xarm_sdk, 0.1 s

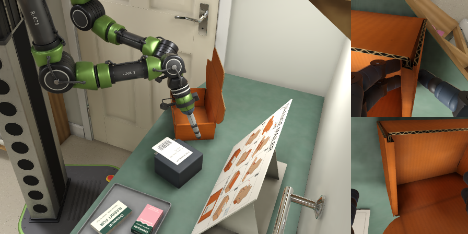R 529 -128 96, 29 37 -88, -21 92 32, 126, tips 0 -75 146, 12 74 146, -12 74 147. L 509 72 40, 36 -16 -92, -3 98 -19, 16, tips 0 17 143, 12 -17 145, -12 -15 145. Base. Camera 437 -1145 908, 2 78 -62, 100 -1 2
right.set_servo_cartesian([528.8, -127.8, 96.3, 160.3, 20.0, -174.2])
right.set_gripper_position(850)
right.move_thumb(0.0, -75.1, 145.8)
right.move_index(11.5, 74.2, 146.4)
right.move_middle(-11.5, 74.1, 146.9)
left.set_servo_cartesian([509.3, 72.4, 40.4, -168.5, 20.4, -174.2])
left.set_gripper_position(106)
left.move_thumb(0.0, 16.7, 143.3)
left.move_index(11.5, -17.2, 145.3)
left.move_middle(-11.5, -15.0, 145.0)
base.move(0.0, 0.0, 0.0)

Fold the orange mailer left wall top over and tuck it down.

right.set_servo_cartesian([529.2, -127.6, 96.1, 160.3, 20.0, -174.2])
right.move_thumb(0.0, -75.0, 145.8)
right.move_index(11.5, 75.1, 146.3)
right.move_middle(-11.5, 73.6, 146.9)
left.set_servo_cartesian([508.8, 74.4, 36.3, -165.6, 20.1, -173.2])
left.set_gripper_position(8)
left.move_thumb(0.0, -1.4, 135.1)
left.move_index(11.5, -1.1, 139.6)
left.move_middle(-11.5, 1.1, 138.9)
